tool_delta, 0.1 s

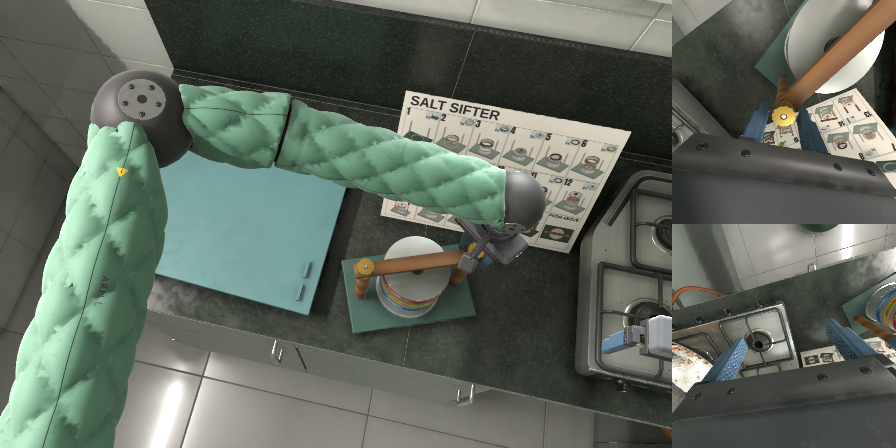R 465 784 108, 0 100 0, -97 0 24, 110. L 250 879 305, 0 100 0, -62 0 79, 39. Camera 1088, 0 93 38, 100 0 0

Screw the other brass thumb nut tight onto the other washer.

R500500500 L500500499500500445500
